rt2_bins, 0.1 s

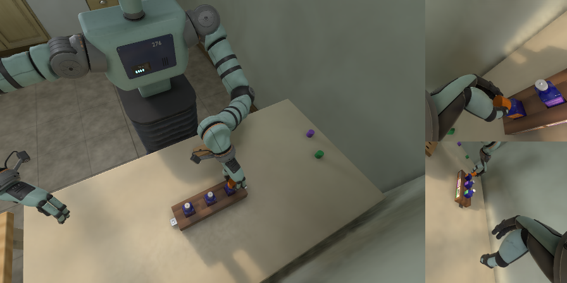R 466 -389 208, 38 -4 -92, 66 71 24, 45, tips 13 10 105, 21 67 105, 5 68 105. L 566 76 109, 0 1 -100, -95 -32 -1, 18, tips 14 -22 105, 20 -53 106, 5 -53 105. Base. Camera 750 -101 724, -48 26 -83, 46 89 1

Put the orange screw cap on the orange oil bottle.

0 128 128 128 128 128 128 113 128 128 128 128 128 128 128 128 128 128 128 128 128 128 83 245 128 128 128 128 128 128 128 128 128 128 128 128
